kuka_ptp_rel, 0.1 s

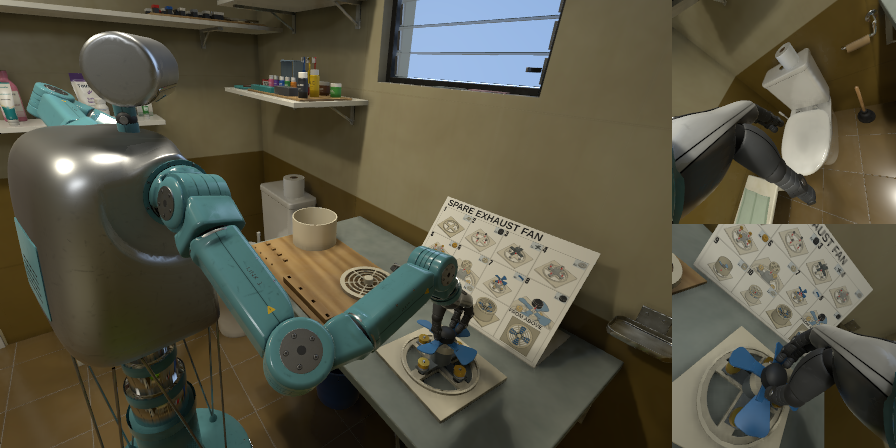R joints -7 57 27 98 52 -68 11, 419 -580 109, -1 0 -100, 95 -31 -1, 41, tips 15 19 124, 24 75 125, 7 74 125. L joints 27 109 -46 135 43 -49 86, 365 446 157, 0 0 -100, -91 -42 0, 96, tips 15 12 123, 21 -106 124, 4 -106 125. Torso joints 327. Base. Camera -194 -767 627, 69 59 -42, 66 -75 4

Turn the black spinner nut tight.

R: PTP_REL {A1 2.96, A2 1.24, A3 -1.65, A4 -5.55, A5 9.19, A6 -1.58, A7 -15.66}
R: GRIP(41.7)
L: PTP_REL {A1 -0.02, A2 -0.02, A3 0.11, A4 -0.05, A5 0.13, A6 -0.03, A7 -0.10}
